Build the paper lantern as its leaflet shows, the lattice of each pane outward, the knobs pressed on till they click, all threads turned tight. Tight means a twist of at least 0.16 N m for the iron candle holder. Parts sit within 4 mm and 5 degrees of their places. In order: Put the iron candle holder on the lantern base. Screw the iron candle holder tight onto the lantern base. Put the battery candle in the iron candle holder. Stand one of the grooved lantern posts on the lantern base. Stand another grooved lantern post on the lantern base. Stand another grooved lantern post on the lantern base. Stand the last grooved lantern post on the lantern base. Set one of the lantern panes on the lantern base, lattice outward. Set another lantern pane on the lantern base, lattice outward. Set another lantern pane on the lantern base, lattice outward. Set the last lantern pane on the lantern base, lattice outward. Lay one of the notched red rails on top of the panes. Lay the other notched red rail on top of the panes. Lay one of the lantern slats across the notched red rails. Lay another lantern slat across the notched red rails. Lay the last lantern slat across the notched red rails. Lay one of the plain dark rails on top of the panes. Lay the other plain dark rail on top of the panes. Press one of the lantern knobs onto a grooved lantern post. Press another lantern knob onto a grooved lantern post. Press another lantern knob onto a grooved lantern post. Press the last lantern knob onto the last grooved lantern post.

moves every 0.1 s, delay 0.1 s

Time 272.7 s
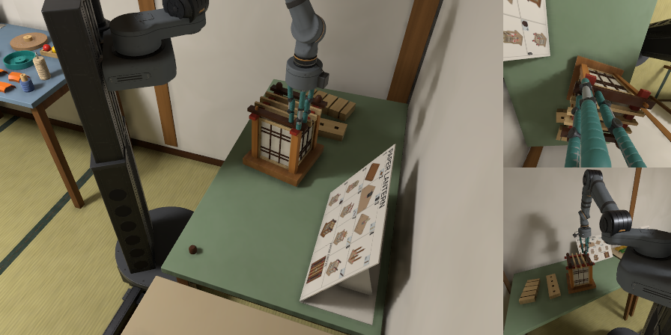C543 R534684502500600500412500452032e502563517

hold
R500489500
R498478499
R491472493
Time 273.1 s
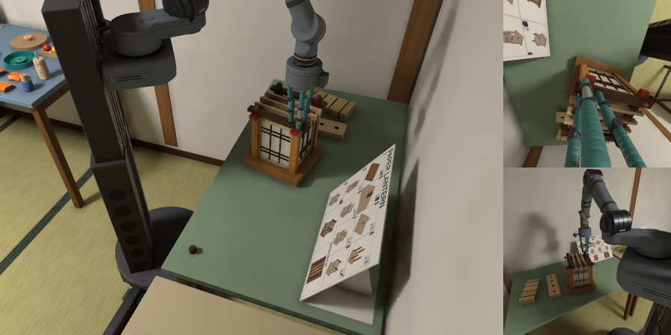C543 R534681501500600500412500453032e499560518

R483474484500500500503
R471486471
R461502461
R458514457501500500500
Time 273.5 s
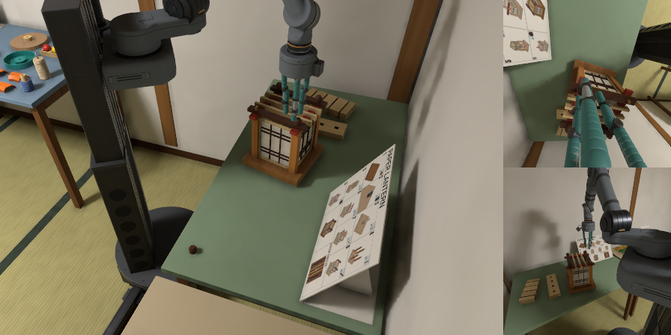C543 R525673493501600500412500453035e491553512

R458522458
R459527460
R461529462
R462530462500500501503
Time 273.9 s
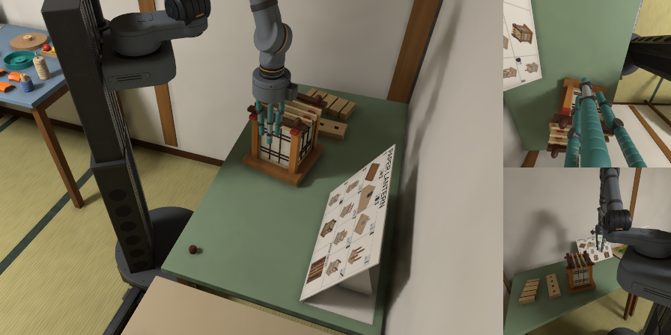C543 R507682475501600501412501453035e486558494

R462531462
R461532462
R461531462499500500500
R462530462
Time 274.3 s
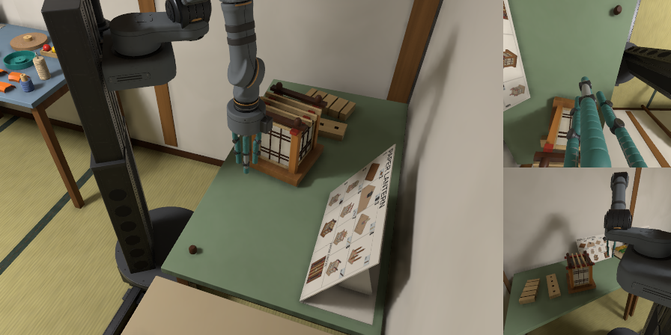C543 R490696459500600501412501452038e479568474

R461530462e474529463
R461530462e472529464
R461529462
R462531462
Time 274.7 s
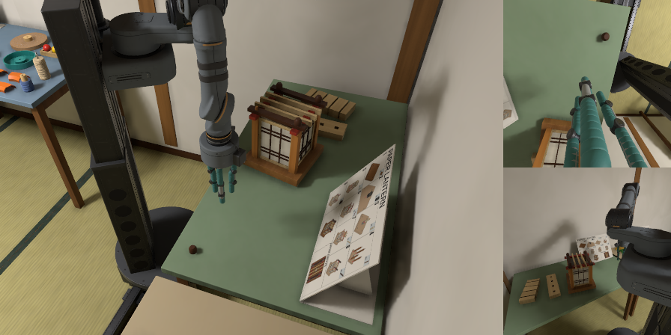C543 R473709443500600501412501453038e467580457

R463533463
R466537467
R472539472
R483536483
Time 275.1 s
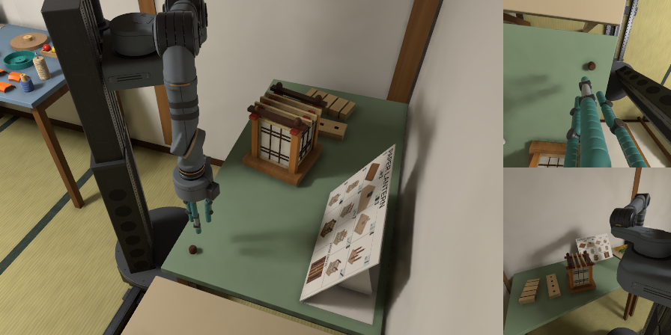C543 R458724428500600502412501453038e456596443

R494528493
R501515499
R501505501
hold
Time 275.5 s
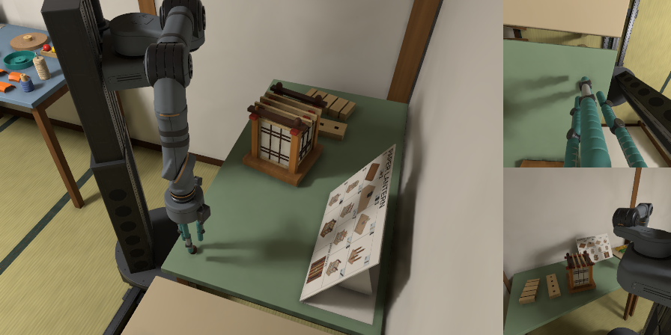C543 R455734425500600501412501452038e454603440

R500500500
R500501499
R500508499
R499515500499500500500
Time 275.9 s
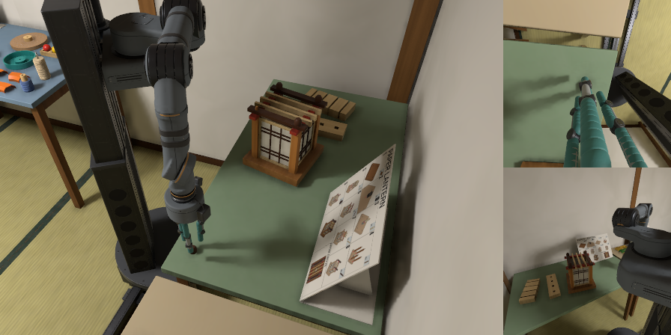C543 R455735425500600500412500453038e454605440

R499518500
R500517500
R500512500
R500507500
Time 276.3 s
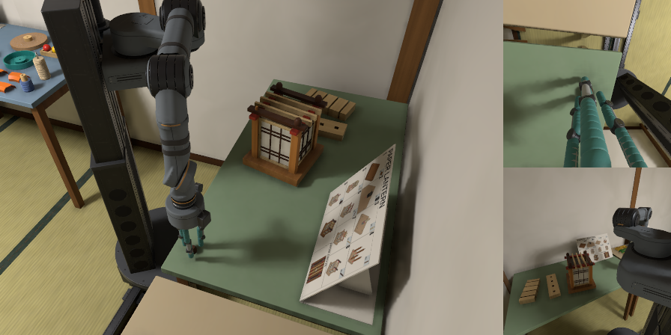C543 R455742425500600500412500453038e454611440

hold
R500501500
R500500500500500500461
hold
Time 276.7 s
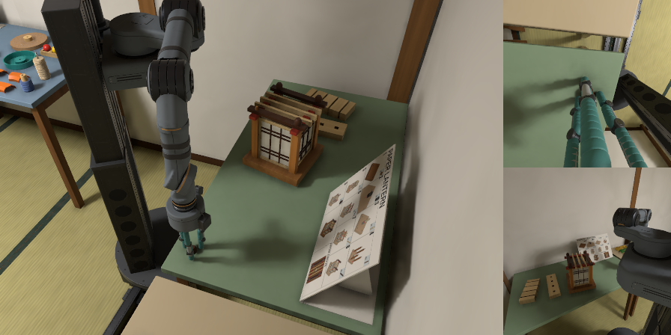C543 R455744425500600500412500453038e454612440

hold
hold
hold
hold
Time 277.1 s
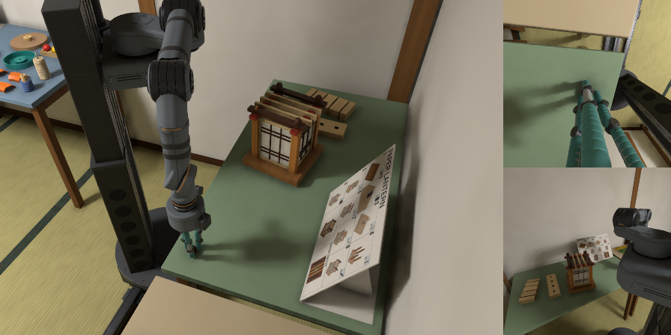C543 R455743425500600500412500453022e454612440

hold
hold
hold
hold
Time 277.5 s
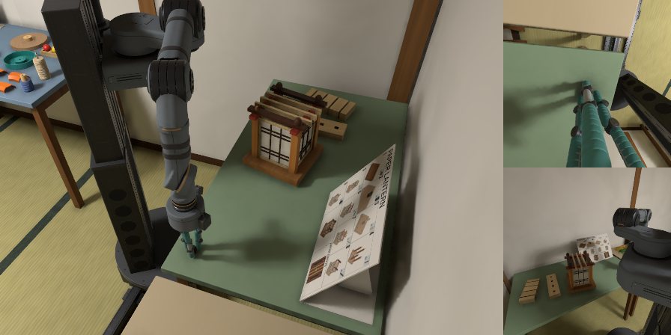C543 R455743425500600500412500453021e454612440

R502487502
R505473507
R512462520
R520459533e517460530
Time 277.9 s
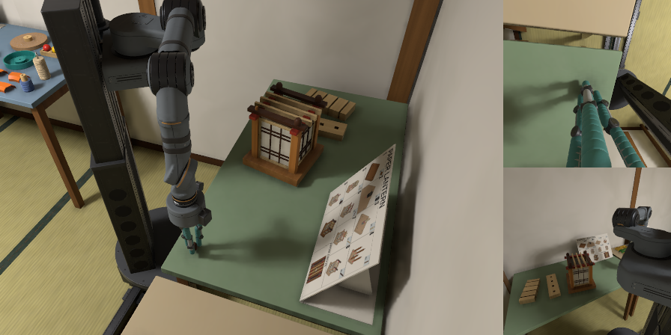C543 R456736427500600499412500453021e456602443

R527459541
R530462545
R531464546e526465545
R531465546
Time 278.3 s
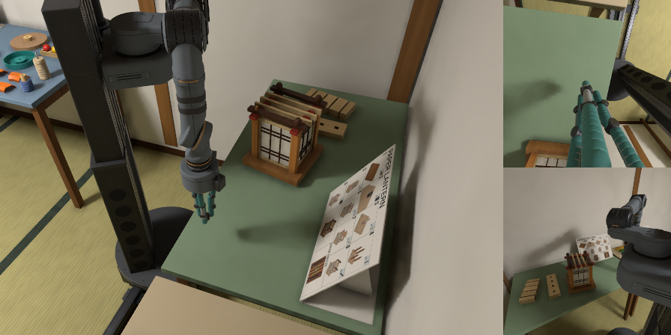C543 R468719444500600498412500453021e466585461

R529465550
R527467551
R524468552
R523467553
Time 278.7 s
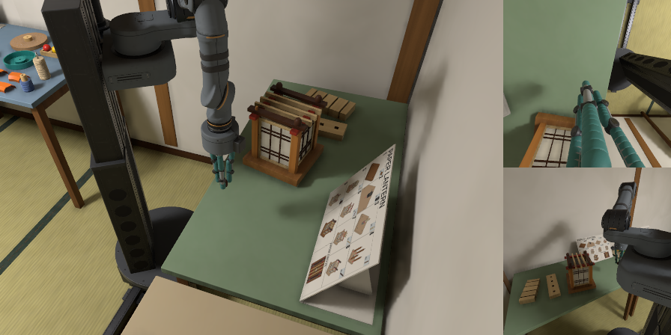C543 R480704465500600499412500453021e476570481

R521467554
R521467555
R521468555
R520469555
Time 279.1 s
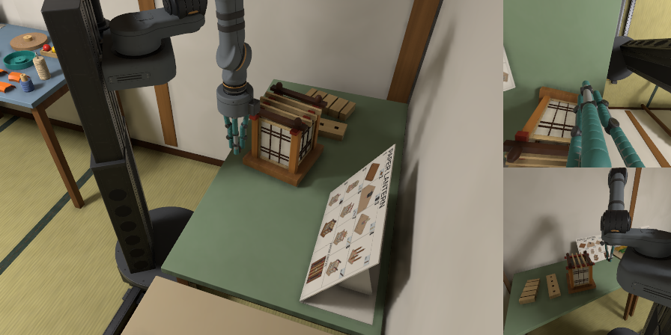C543 R489689487501600499412500453021e480557504

R520470555
R520471555
R520477554
R518485548
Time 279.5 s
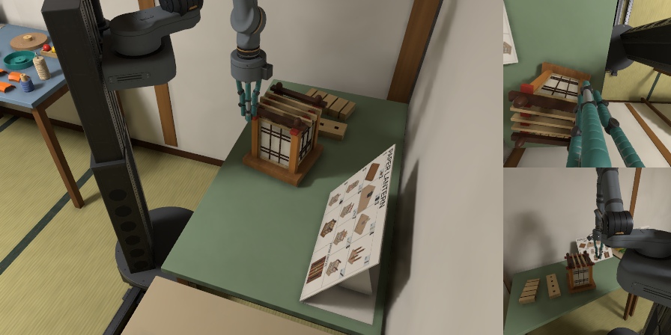C543 R497677510500600499412500453021e478548527

R512501531
R506515514
R502514503
hold
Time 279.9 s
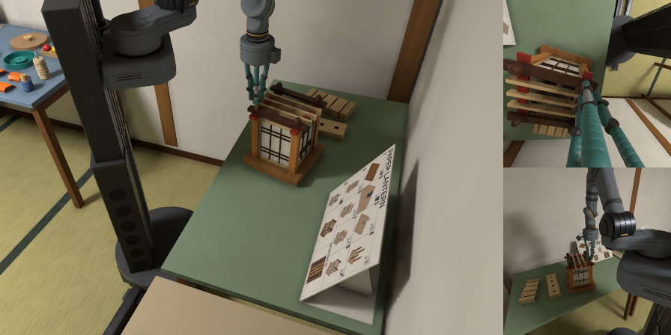C543 R502678521500600499412500452021e481550532

hold
hold
hold
hold
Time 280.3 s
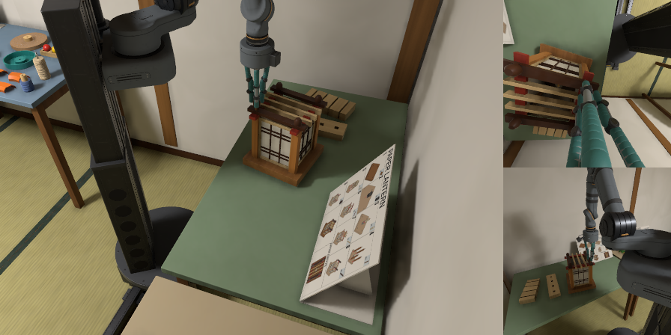C543 R502679521500600500412500453021e481550532

R501504500
R501508500
R501510500
R500509500
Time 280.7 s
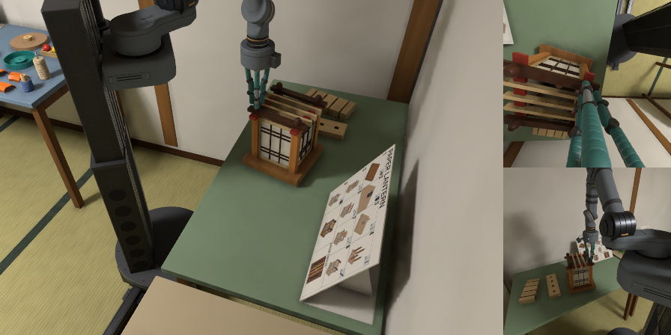C543 R502681521500600500412500453021e483552531

R500508500
R500507500
R501508500
R501510500
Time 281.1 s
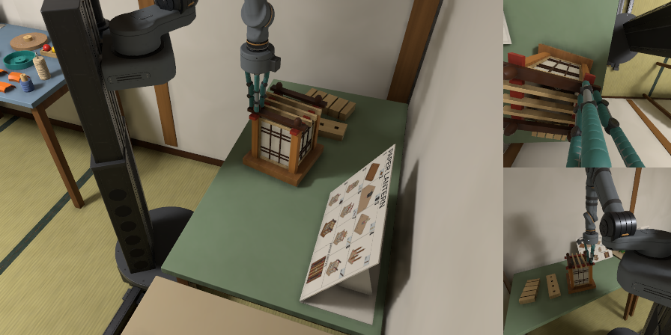C543 R502683521501600500412500453021e484553530

R501510500
hold
hold
hold
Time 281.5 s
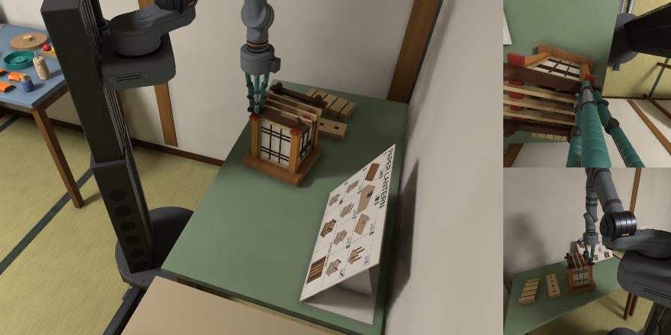C543 R502683521501600500412500453021e485554530

R500504501
R500501501500500501511
hold
R500500500
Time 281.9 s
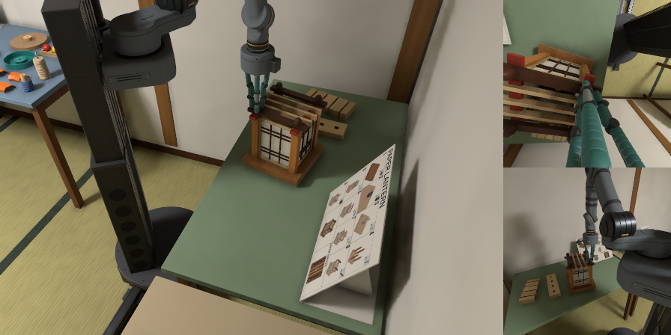C543 R502684521500600500412500453028e485554530

hold
hold
hold
R500490500
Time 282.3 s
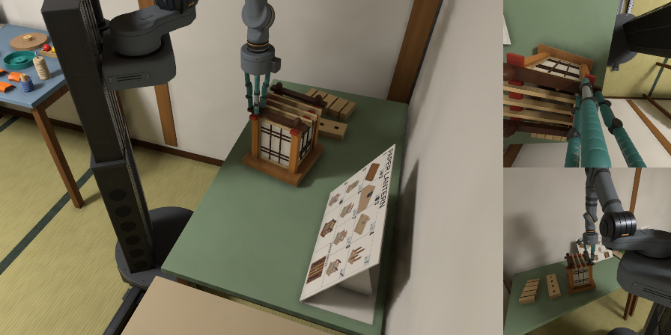C543 R502684521500600500412500453032e485554530

R500478500500500500512
R500467500
R499460500501500500529
R499452501
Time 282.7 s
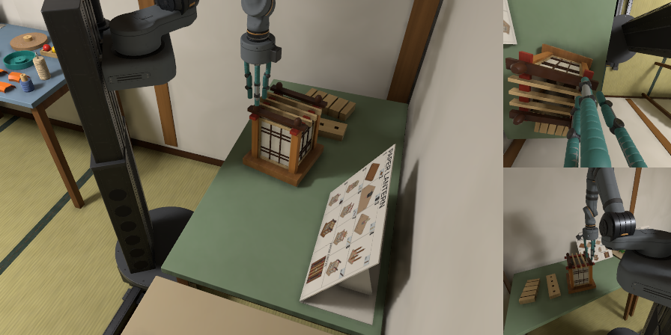C543 R502670521501600500412500452045e475545535

R499449500500500501525
R500457500
R500470500
R500485500
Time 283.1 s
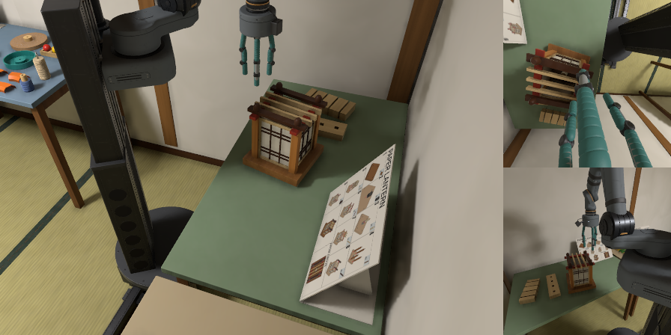C543 R502652521501600499412500452070e463538541

R500495500
hold
hold
hold
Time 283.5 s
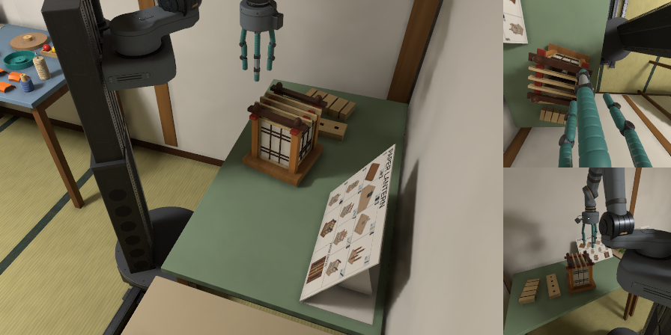C543 R502651521500600500412500452070e462538541

hold
hold
hold
hold
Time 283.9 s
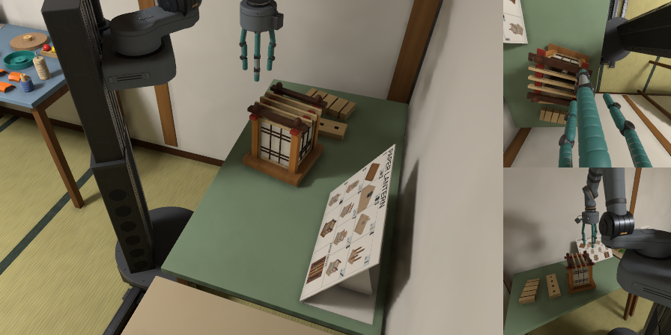C543 R502651521500600500412500452070e462538541

hold
hold
hold
hold
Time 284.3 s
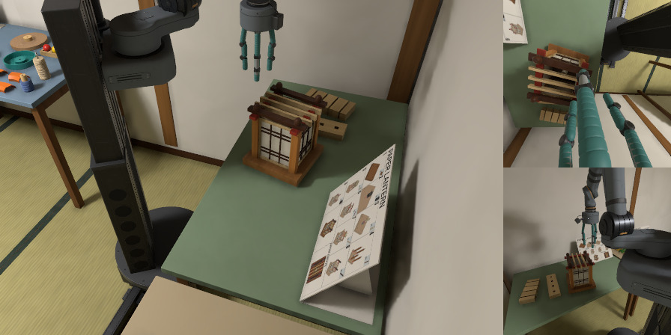C543 R502651521500600500412500452070e462538541

done
